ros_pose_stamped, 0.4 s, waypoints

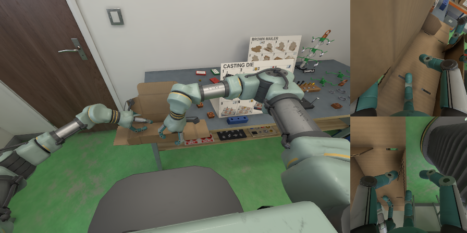R 423 -42 59, 0 14 -99, -85 52 7, 55, tips 0 -34 147, 31 17 147, -32 18 147. L 543 80 41, 19 -78 -59, -54 -59 60, 53, tips 0 34 147, 30 -17 147, -30 -17 147. Base. Head -8 48. Camera 99 -11 560, 66 -9 -74, -14 -99 0
right_pose: {position: {x: 0.4229, y: -0.0424, z: 0.0593}, orientation: {x: -0.487, y: 0.871, z: 0.061, w: 0.037}}
right_gripper: {position: 0.0549}
right_thumb: {thumb_x: 0.0000, thumb_y: -0.0344, thumb_z: 0.1467}
right_index: {index_x: 0.0305, index_y: 0.0175, index_z: 0.1467}
right_middle: {middle_x: -0.0324, middle_y: 0.0176, middle_z: 0.1468}
left_pose: {position: {x: 0.5431, y: 0.0802, z: 0.0412}, orientation: {x: 0.867, y: -0.213, z: 0.210, w: 0.399}}
left_gripper: {position: 0.0529}
left_thumb: {thumb_x: 0.0000, thumb_y: 0.0345, thumb_z: 0.1465}
left_index: {index_x: 0.0301, index_y: -0.0172, index_z: 0.1468}
left_middle: {middle_x: -0.0296, middle_y: -0.0171, middle_z: 0.1470}
base: {forward: 0.0000, left: 0.0000, turn_left: 0.000}
head: {pan: -0.140, tilt: 0.836}

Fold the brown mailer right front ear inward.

right_pose: {position: {x: 0.4278, y: -0.0736, z: 0.1056}, orientation: {x: -0.577, y: 0.810, z: 0.081, w: 0.068}}
right_gripper: {position: 0.0541}
right_thumb: {thumb_x: 0.0000, thumb_y: -0.0351, thumb_z: 0.1466}
right_index: {index_x: 0.0307, index_y: 0.0177, index_z: 0.1470}
right_middle: {middle_x: -0.0319, middle_y: 0.0177, middle_z: 0.1469}
left_pose: {position: {x: 0.5420, y: 0.0816, z: 0.0233}, orientation: {x: 0.863, y: -0.221, z: 0.217, w: 0.400}}
left_gripper: {position: 0.0799}
left_thumb: {thumb_x: 0.0000, thumb_y: 0.0347, thumb_z: 0.1466}
left_index: {index_x: 0.0272, index_y: -0.0122, index_z: 0.1446}
left_middle: {middle_x: -0.0596, middle_y: -0.0533, middle_z: 0.1420}
base: {forward: 0.0002, left: 0.0000, turn_left: 0.000}
